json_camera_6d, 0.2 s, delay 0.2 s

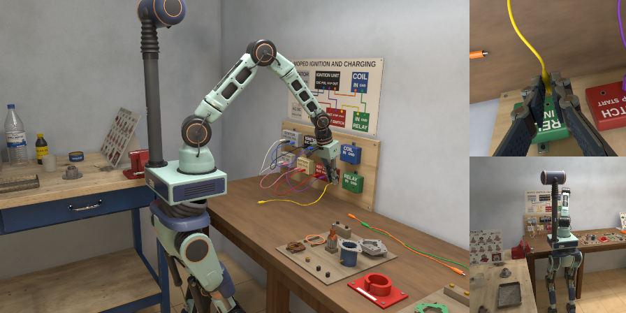R 412 98 1533, 28 86 42, -54 -21 81, 11. Base. Camera 599, 0 -97 -25
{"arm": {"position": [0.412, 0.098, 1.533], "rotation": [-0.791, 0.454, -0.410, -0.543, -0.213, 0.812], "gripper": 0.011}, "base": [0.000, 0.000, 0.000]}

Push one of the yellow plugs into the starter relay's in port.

{"arm": {"position": [0.418, 0.104, 1.530], "rotation": [-0.808, 0.445, -0.386, -0.513, -0.211, 0.832], "gripper": 0.000}, "base": [0.000, 0.000, 0.000]}
